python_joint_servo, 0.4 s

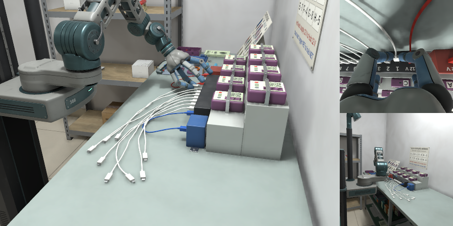R joints 1 -83 46 101 49 23 19, 514 347 852, 68 -9 -72, 59 65 47, 85, tips 0 -22 156, 19 0 156, 0 83 157, -87 0 158. Torso joints 575. Base. Camera 743 -795 1276, -26 86 -44, 96 28 -1
arm.servo_j([0.023, -1.452, 0.810, 1.758, 0.847, 0.401, 0.334])
arm.gripper.move(0.085)
arm.move_thumb(0.000, -0.022, 0.156)
arm.move_index(0.019, 0.000, 0.156)
arm.move_middle(0.000, 0.083, 0.157)
arm.move_ring(-0.087, 0.000, 0.158)
torso.move(0.575)
base.move(0.000, 0.000, 0.000)

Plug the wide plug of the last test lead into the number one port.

arm.servo_j([0.008, -1.408, 0.831, 1.720, 0.853, 0.410, 0.314])
arm.gripper.move(0.070)
arm.move_thumb(0.000, -0.009, 0.151)
arm.move_index(0.001, 0.000, 0.146)
